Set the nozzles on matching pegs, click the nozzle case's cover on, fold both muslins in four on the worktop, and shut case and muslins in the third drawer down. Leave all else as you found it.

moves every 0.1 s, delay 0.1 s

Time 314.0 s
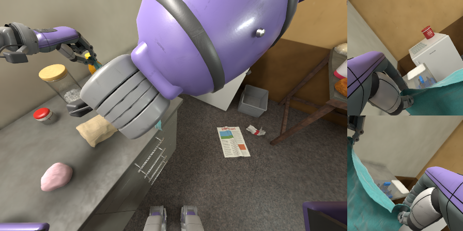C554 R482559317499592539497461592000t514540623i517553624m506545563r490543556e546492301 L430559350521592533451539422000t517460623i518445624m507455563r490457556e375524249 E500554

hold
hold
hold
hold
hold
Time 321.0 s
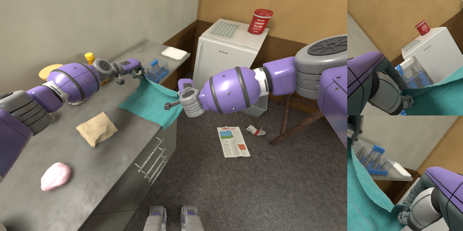C554 R509607359499591541497459591000t514540623i517553624m506545563r490543556e574535304 L456606392525591535447542427000t517460623i518445624m507455563r490457556e411557290 E500554

R491496487492500500500e494489503 L490492485495503504500
R490497487493500500500 L490494483494502504500e483481495
R490498487493500500500 L490495482494501504500e484481494
R490500487493500499500 L489498482494500504500e485484493
R491500488492500499500 L489499483494500504500
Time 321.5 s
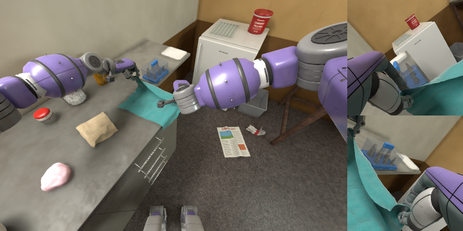C554 R504606352499596528497472596000t514540623i517553624m506545563r490543556e571531305 L450603383519595524441531425000t517460623i518445624m507455563r490457556e402548288 E500554

R492503488492500500500 L490502483494500504500
R492503490493500500500 L491503484494500505500
R492504490493500500500 L491504485494500505500
R493504491493500500500 L491506485494501505500
R493505491493500500500 L491507485494501505500
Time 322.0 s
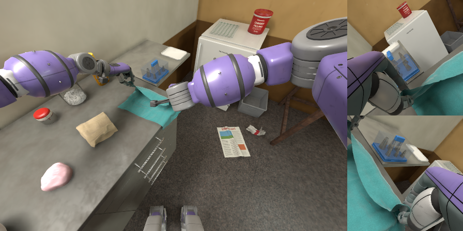C554 R499608345499599513497487599000t514540623i517553624m506545563r490543556e568530306 L444605373510599513439516422000t517460623i518446624m507455563r490457556e396541284 E500554

R493505490493500500500 L492507485493500505500
R493504490493500499500 L492507486493500504500
R493504491492500499500 L492507487494500504500
R493505491492500500500e493498502 L492508486494500505500
R493506491493500500500 L492508486494500505500
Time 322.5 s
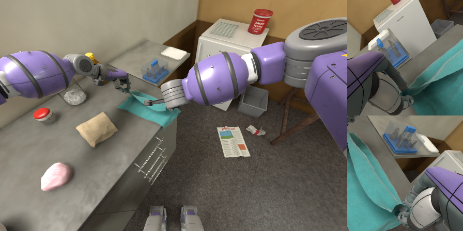C554 R496610340500600501497499600000t514540623i517553624m506545563r490543556e565530307 L440609366502600503438503421000t517460623i518446624m507455563r490457556e394540282 E500554

R494505491493500500500 L492507487493500505500
R494505491493500500500 L492507488493500505500e500494501
R493506492493500500500 L493507489494500505500
R493507492493500500500 L493508489494500505500
R494506492493500500500 L493508489494500505500
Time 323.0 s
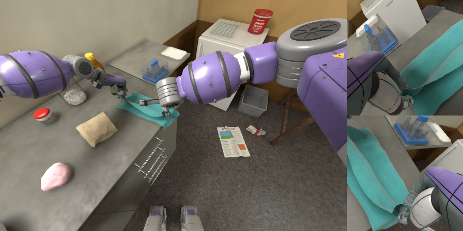C554 R492613334500599488497512599000t514540623i517553624m506545563r490543556e562531308 L435613358493599491439488422000t517460623i518446624m507455563r490457556e393537282 E500554

R496504493494500500500 L495506492495500504500
R497503495496500500500 L497504494497500502500
R498502497 L498502497498500501500
hold
L500500500
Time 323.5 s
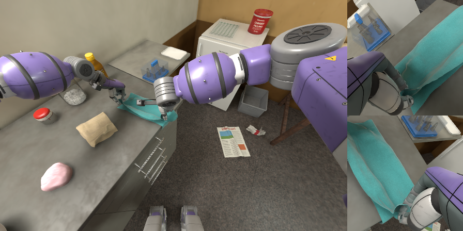C554 R490615331500598480497520598000t514540623i517553624m506545563r490543556e560532308 L433615355488598484440480423000t517460623i518446624m507455563r490457556e393537282 E500554

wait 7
R501501500500501500500 L501501499
R503502499500502500500 L503502497
R504503498500504500500 L504504496
R504504498500505500500 L505505496
R504505498500505500500 L504506497
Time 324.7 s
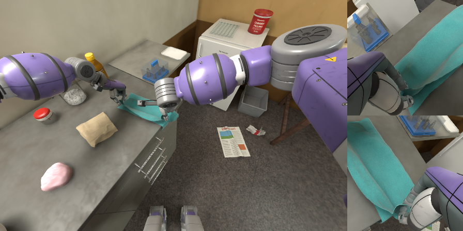C554 R491616331500598480500520598000t514540623i517553624m506545563r490543556e561533308 L434616354488598484440480423000t517460623i518446624m507455563r490457556e393538282 E500554

R504505498500504500500 L504506498
R505508498500503499500 L503507499
R505510500 L503507499
R503510501 L502506500
R502508501e500501500 L501504500
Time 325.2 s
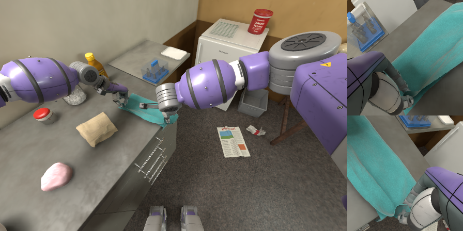C554 R493619330499598480506520598000t514540623i517553624m506545563r490543556e561536307 L436619353488598484440480423000t517460623i518446624m507455563r490457556e394539282 E500554

Rt502510496i501490496m500500502r500499502 L500502500t500490496i500510496m500500502r500501502
Rt501500500i500501500m500499506r500498506 Lt499500500i498501500m500501506r500501505
R500500500t501493501i499507501m500497508r500499507 Lt499507501i498494501m500503509r500502509
Rt501492502i499509502m500499508r500500507 Lt499508501i498493501m500501504r500502508
Rt501492501r500499505 Lt500508501i499493501m500500502r500501505
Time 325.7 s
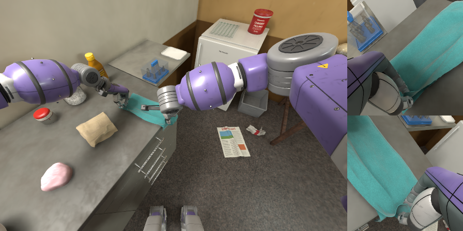C554 R494621330499598480506520598000t515537623i516557624m507543569r490541562e561536307 L436620353488598484440480423000t515463623i516443625m507457570r490459562e394540282 E500554

Rt500495501i499504501m500501503 Lt500504501m500500502r500500502
Rt500496500i499503500m500500502 Lt500504500i499496500m500500502r500500501
Lm500500502
Lm500500502
Li500499500m500500502
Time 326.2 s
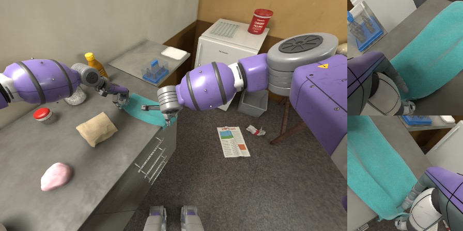C554 R494622330499598480506520598009t515529624i515564626m507544574r490540566e561536307 L436620353488598484440480423009t515471624i515436625m507457573r490460566e394540282 E500554

hold
Rt500499500i500502500 Lt500503500i500497500
Rt500497500i500504500
hold
hold
Rt500498500 Lt500503500i500496500
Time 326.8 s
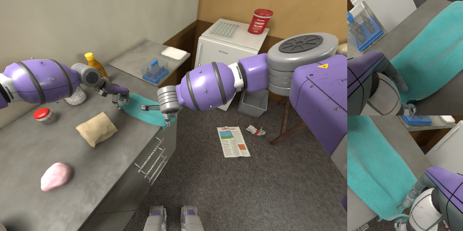C554 R494622330499598480506520598014t515526624i515567626m507544574r490540566e561536307 L436620353488598484440480423014t515474624i515433625m507457574r490460566e394540282 E500554

Rt500497500i500503500
hold
Li500499500
hold
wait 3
R501497494t500499500i500501500 L500495498t500502500i500499500
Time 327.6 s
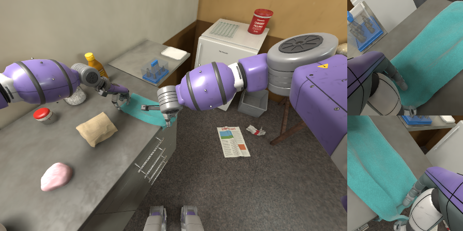C554 R494622330499598480506520598018t515524624i515570626m507544574r490540566e561536307 L436620353488598484440480423018t515476624i515429625m507457574r490460566e394540282 E500554

R503494487t500498500i500502500 L499489497501500500500i500498500
R506489484502500500500 L500484495503499498500
R507486485504498500500 L501482494504498497500
R507483488506497500500 L501481495504497497500
R508481492508496500500 L502482496505496496500e490490488
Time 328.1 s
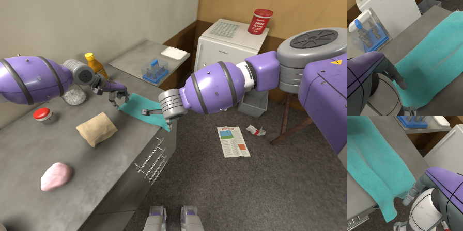C554 R497615324499599486504514599021t515522624i515572626m507544574r490540566e565533307 L436612350491599489441486420021t515478624i515428625m507457574r490460566e390536277 E500554

R508480493509495500500 L503482496506496495500
R508481494509495500500e509486498 L504483495506496495500
R509482497508495500500 L506485494506497495500
R511483501507494500500 L509485495506497496500
R513485504507493501500 L514486494506498496500
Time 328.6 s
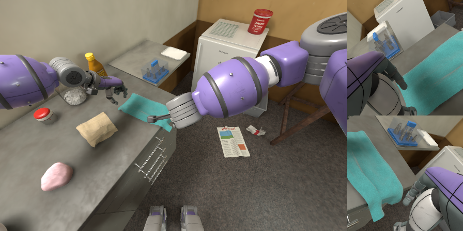C554 R501606322499600501495499600021t515522624i515572626m507544574r490540566e570527306 L439604349500600500446499416021t515478624i515428625m507457574r490460566e385534272 E500554

R515487507506493502500 L519486492506499496500
R516487508506493502500 L520487492506499497500
R515487508506493501500 L520488492506499497500
R515486508507492501500e524489487 L520488492506499496500
R516486508507492502500e526489485 L520488492506499496500
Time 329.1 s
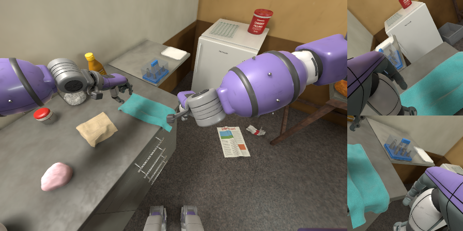C554 R509599326496599512482487597021t515522624i515572626m507544574r490540566e583522301 L449597345506599511448513415021t515478624i515428625m507457574r490460566e383534268 E500554

R516486509506492502500 L521488491505499496500
R516487508506493502500 L521488492505499497500
R515487508506493502500 L520488492506499497500
R515487508506492502500e527501478 L521489492506499496500
R515487509507492502500e528506475 L521488492506499496500
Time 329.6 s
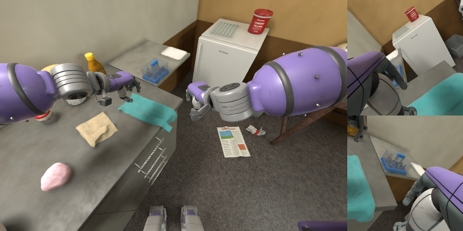C554 R518590331489596524467474591021t515522624i515572626m507544574r490540566e600518289 L462590341513596523452527416021t515478624i515428625m507457574r490460566e383536267 E500554

R516487509507493502500e525505475 L520488492506499497500
R517486509507493502500 L521487492506499497500
R516488507506493502500 L519490492505499497500
R512490506505494501500 L516491494504499497500
R508493505503496501500 L511494496503499498500
